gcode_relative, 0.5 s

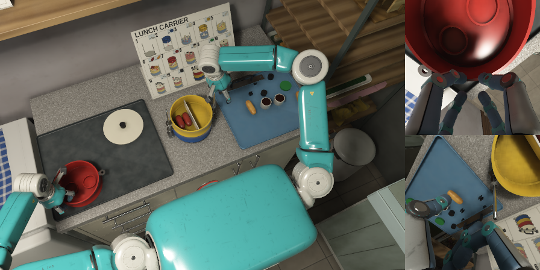R 471 -188 212, 2 -28 -96, 100 4 1, 79, tips 0 -46 123, -17 0 79, 0 46 123, 11 0 102. L 333 479 83, 1 -2 -100, 2 -100 2, 27, tips 0 20 123, 20 0 123, 0 -21 123, -21 0 123. Base. Camera -93 126 1156, 40 -17 -90, -38 -93 0

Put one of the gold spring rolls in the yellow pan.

T1 G91 G1 X-5.8 Y-104.6 Z-42.3 A-0.3 B0.3 C0.1 S79.4
